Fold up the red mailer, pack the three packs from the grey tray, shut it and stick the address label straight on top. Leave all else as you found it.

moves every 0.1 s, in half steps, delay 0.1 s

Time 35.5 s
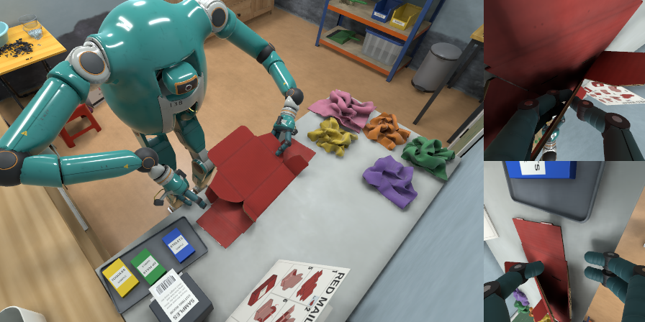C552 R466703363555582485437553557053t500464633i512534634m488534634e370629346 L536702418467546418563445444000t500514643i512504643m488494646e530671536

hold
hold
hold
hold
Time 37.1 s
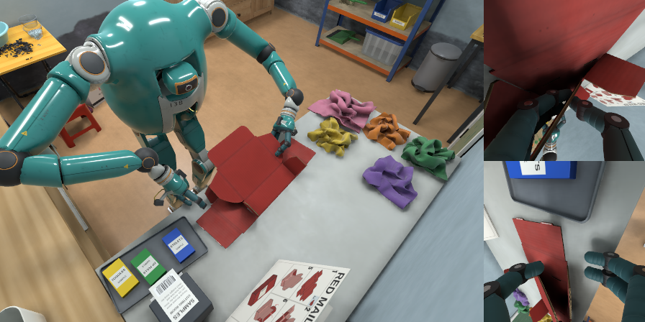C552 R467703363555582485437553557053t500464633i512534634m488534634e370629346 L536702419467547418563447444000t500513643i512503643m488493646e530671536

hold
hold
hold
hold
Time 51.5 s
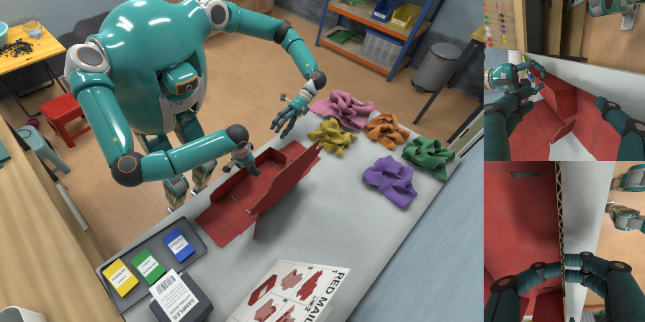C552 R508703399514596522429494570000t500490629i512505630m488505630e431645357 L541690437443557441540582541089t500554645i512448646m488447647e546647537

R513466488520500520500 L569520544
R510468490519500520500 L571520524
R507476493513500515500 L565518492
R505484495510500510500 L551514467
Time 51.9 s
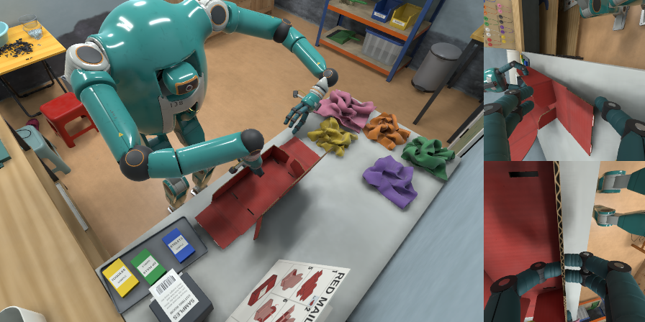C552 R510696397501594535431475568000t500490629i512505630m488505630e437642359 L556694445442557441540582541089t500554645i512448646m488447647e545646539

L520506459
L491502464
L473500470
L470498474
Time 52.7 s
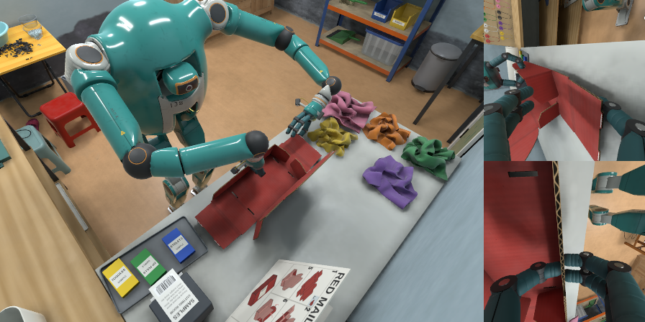C552 R511694397499593538431472567000t500490629i512505630m488505630e439641360 L555695435442557442540582541089t500554645i512448646m488447647e547649529

R490526508481500482500
R487534512476500475500
R485540513473500470500
R487538514473500470500 L498500500
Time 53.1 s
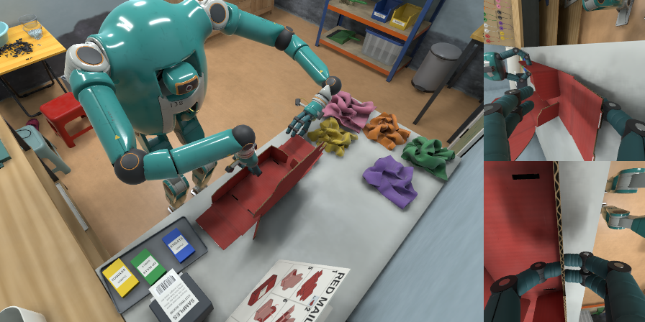C552 R509701398513596523429493570000t500490629i512505630m488505630e433643357 L555695435442557442540582541089t500554645i512448646m488447647e547649529

R489528512480500478500 L493498496498496502500e494510509
R492522509488500487500 L487494495495492505500
R495522505495500495500 L483484493492490509500
Rt500512493m500490495 L484470487488490508500
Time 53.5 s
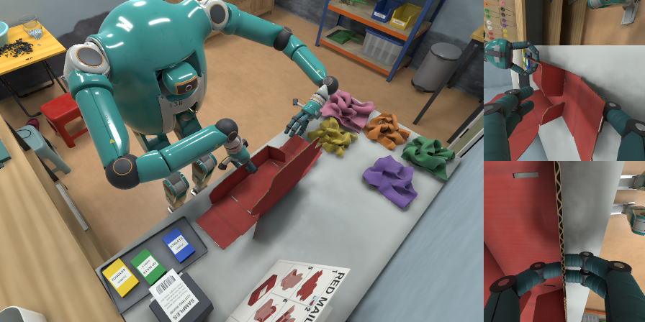C552 R507704400528595509429514569000t500490628i512505629m488505629e428646355 L553694434443554438536584540089t500554645i512448646m488447647e546651531

R500520500 L481468482486488511500
L478468479483484515500t500499501
L476470477478480516500
L474474475474478517500
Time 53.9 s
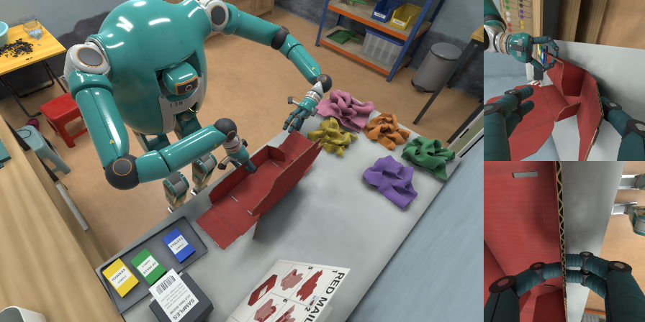C552 R507704400529595509429515569000t500490628i512505629m488505629e427647355 L548687430446542427525591534091t500556645i512448646m488447647e544652536

L477482473470476519500t500497500
L481490474468476518500t500497500
R502518498503502507500 L487500475466476518500t500497500
R503518496506502509500 L491506474464478515500
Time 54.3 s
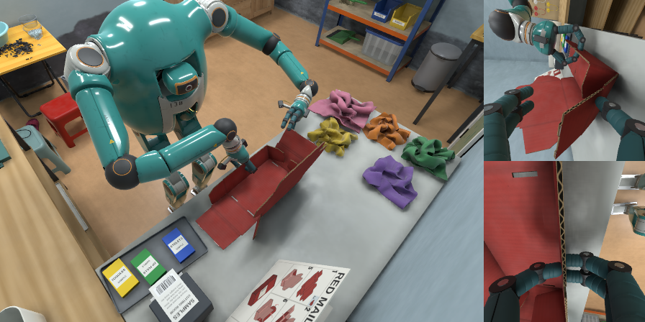C552 R507704400529595509429515569000t500490628i512505629m488505629e427647355 L543683424457517412508598515089t500554646i512448646m488447647e536662541

R503518496512500513500 L495510473469480512500
R505518495513500515500 L501512474473480511500
R503518496511500514500 L502512478478486508500
R502518498510500512500 L501510484485492505500
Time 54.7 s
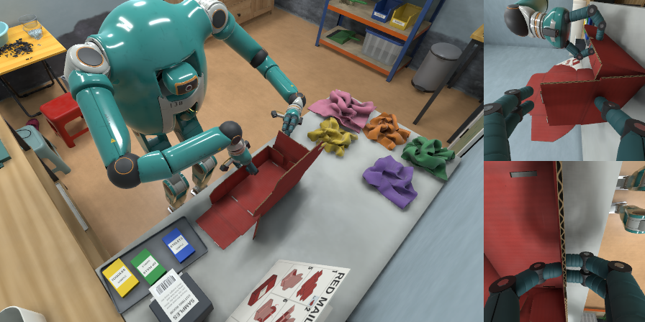C552 R508704399522596515429506570000t500490628i512505629m488505629e429646356 L543685419470494405498600494088t500553646i512448646m488447647e523677538

L500506490491496502500t500500501
R500520500 Lt500501500
hold
hold
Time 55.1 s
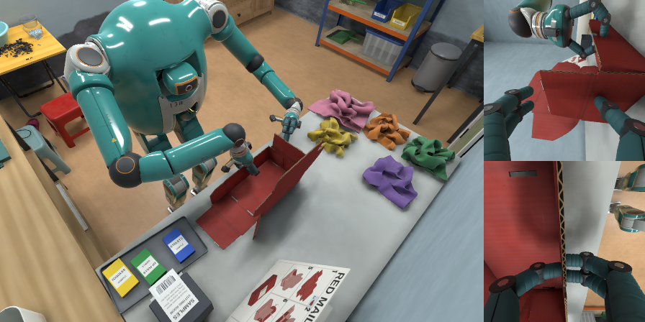C552 R508704399520596518428502570000t500490628i512505629m488505629e430646356 L543685418472488405497599489088t500553646i512448646m488447647e518682535

Rt500516490i500487492m500486492 L505514487504504501500t500493499i500509500m500509500
Rt500517489i500486492 L509524477506506499500t500489500i500513500m500512500
Rm500485491 L508524479509504496500t500490500i500513500m500512500
L502522488513502496500t500493500i500512500m500512500
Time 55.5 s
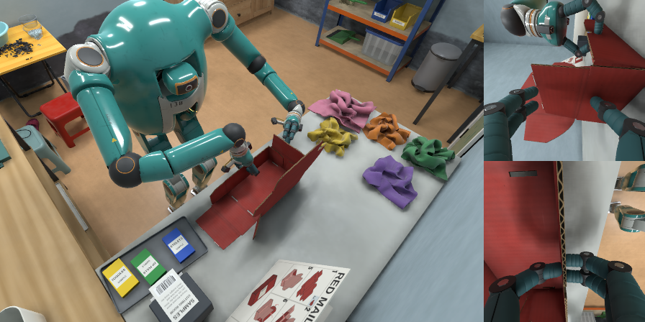C552 R508704399520596518428502570000t500490627i512505629m488505629e430646356 L544689415470492405497600492071t500544645i512457646m488456647e520681532

L498518491515502497500t500497500i500512500m500512500
L498518491517504495500t500496500i500512500m500512500
L498516491518504493500t500490500i500511500m500512500e522480500
L498514491518504493500t500489500i500505500m500505500e522480500
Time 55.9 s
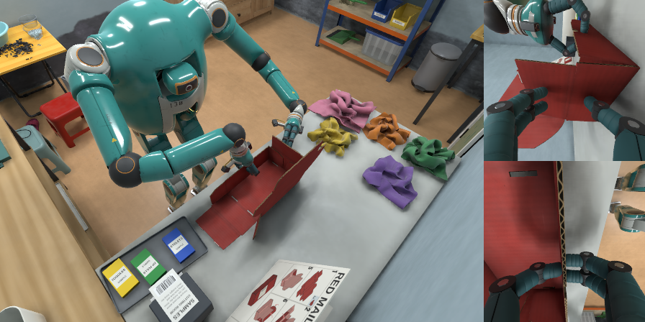C552 R508704399520596518428502570000t500490627i512505629m488505629e430646356 L544693414468504405501600504050t500536645i512470647m488470647e525678532

L498510491517506495500t500490500i500505500m500505500
L498508491517506495500t500494499i500507499m500505499
L498506491518506493500t500483495i500518496m500516496
L498508491518506491500t500473489i500527491m500523492
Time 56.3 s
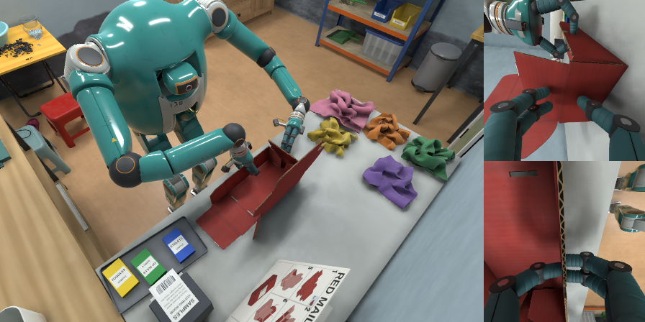C552 R508704399520596518428502570000t500490627i512505629m488505629e430646356 L543695413465517408506599516035t500526645i512471647m488477646e530673532

L499510494520506492500t500479491i500524492m500517494
L497512495520508494500t500512505i500498502m500488504
L497514495518508493500i500493503m500482506
L498512498513504494500t500517507i500493503
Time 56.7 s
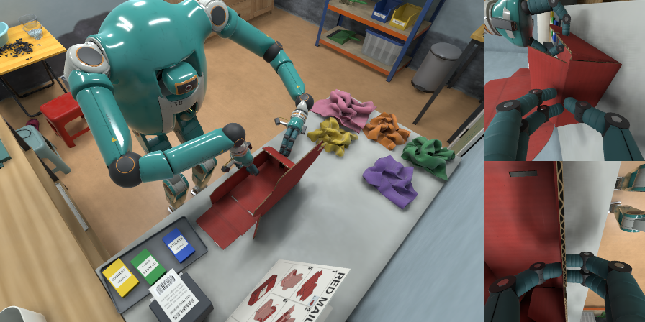C552 R508704399520596518428502570000t500490627i512505629m488505629e430646356 L543696412462530413512595528013t500514642i512480645m488487644e537665531

Li500495502
hold
R502502498500500500500 L502502498500500500500i500500501
hold
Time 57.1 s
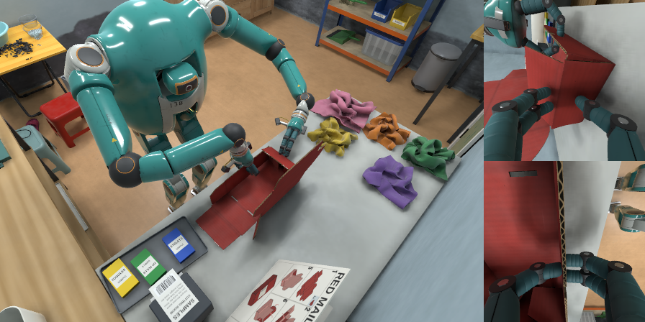C552 R508704399520596518428502570000t500490628i512505629m488505629e430646356 L543696412461534414514594531033t500525645i512472647m488477646e539663530

L500500498i500503500
Li500504499
Li500505499
Li500505499
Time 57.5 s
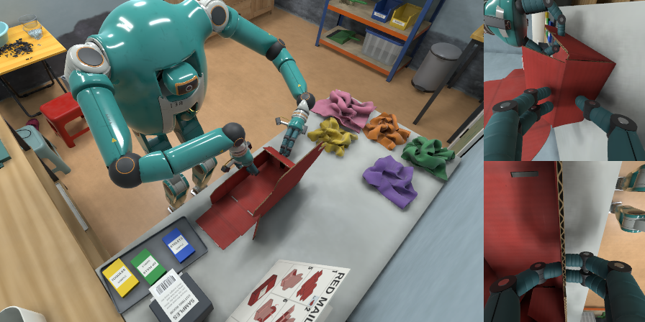C552 R508703399520596517428503570000t500490628i512505630m488505630e429646356 L544696412461534414514594531033t500525646i512473647m488477646e539663530

R500504500 Li500505499
L498506500i500506499
R500510500504500503500 L496508497504502499500
R498520502505500505500 L493512495507502497500i500507499
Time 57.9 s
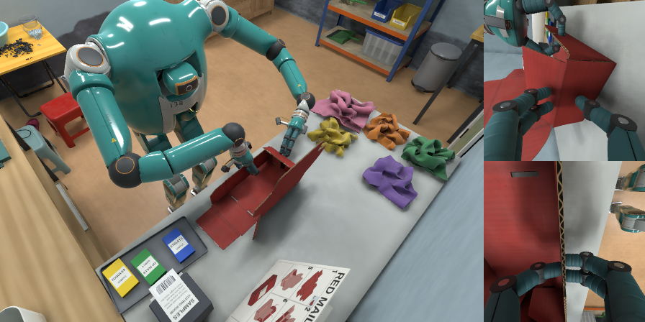C552 R508703399521596517428503570000t500490628i512505630m488505630e429646356 L544696412461534414514594531032t500525646i512473647m488477646e539663530

R498526502503500507500 L493514495511504494500
L494514497516506493500i500507499
L496510497516506493500
L496508497511504496500i500508498
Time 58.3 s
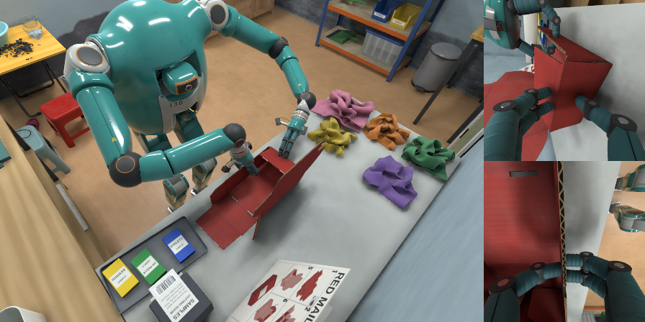C552 R508704399519596518428501570000t500490628i512505629m488505629e430646356 L543697411460542418518591538033t500525646i512474647m488476646e542659528

L495506495516508493500i500508498
L492502490532514484500i500509498
L489500486548520473500
L487502481560526463500
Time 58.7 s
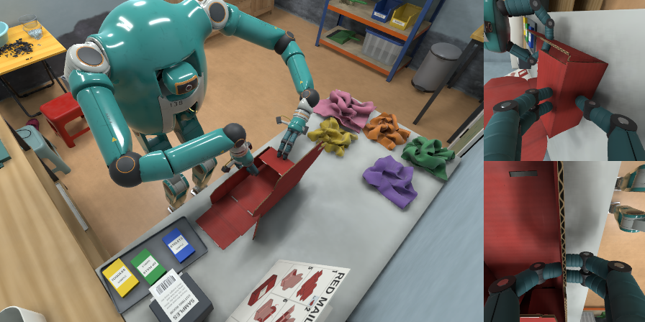C552 R508704399519596518428501570000t500489628i512505629m488505629e430646356 L542696410460558429529581550032t500525646i512476646m488475646e547651524

L488508479568528454500
L489514482574526447500m500502500
L491518484570522444500
L493518484564520443500i500504500
